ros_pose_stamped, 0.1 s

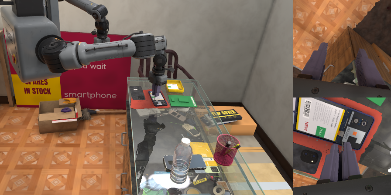R 552 -258 1019, 0 0 -100, 14 -99 0, 9. L 475 252 1062, 0 -1 -100, 100 0 0, 50. Base. Camera -258 -1244 1723, 52 69 -50, 82 -56 9
right_pose: {position: {x: 0.5522, y: -0.2576, z: 1.0191}, orientation: {x: -0.997, y: -0.071, z: -0.001, w: 0.000}}
right_gripper: {position: 0.0090}
left_pose: {position: {x: 0.4747, y: 0.2523, z: 1.0615}, orientation: {x: 0.706, y: 0.708, z: -0.002, w: 0.003}}
left_gripper: {position: 0.0501}
base: {forward: 0.0000, left: 0.0000, turn_left: 0.000}

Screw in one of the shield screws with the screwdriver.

right_pose: {position: {x: 0.5517, y: -0.2589, z: 1.0171}, orientation: {x: -0.982, y: 0.189, z: -0.001, w: 0.000}}
right_gripper: {position: 0.0000}
left_pose: {position: {x: 0.4742, y: 0.2526, z: 1.0613}, orientation: {x: 0.706, y: 0.708, z: -0.002, w: 0.002}}
base: {forward: -0.0001, left: 0.0000, turn_left: 0.000}
